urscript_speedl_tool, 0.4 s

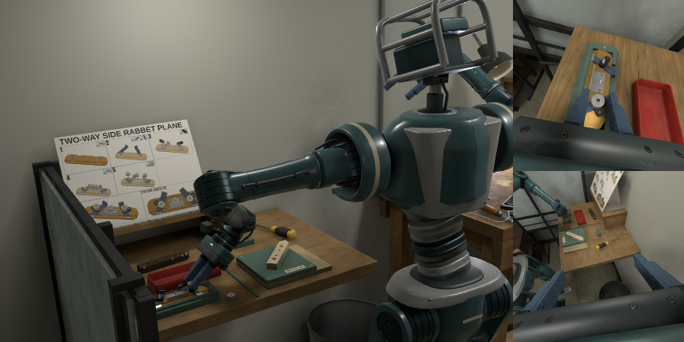R 450 259 1781, -79 58 -22, -36 -14 92, 110. L -201 661 1295, -66 66 -36, -48 0 87, 30. Base. Camera 714, -1 27 96, 100 5 0

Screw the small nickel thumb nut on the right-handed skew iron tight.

speedl(in_tool([0.000, 0.000, 0.000, 0.00, 0.00, 0.00]), a=5) # right
rq_move(0) # right
speedl(in_tool([0.034, 0.000, -0.029, 0.01, -0.03, -0.05]), a=5) # left
rq_move(187) # left
set_base([0.000, 0.000, 0.000])
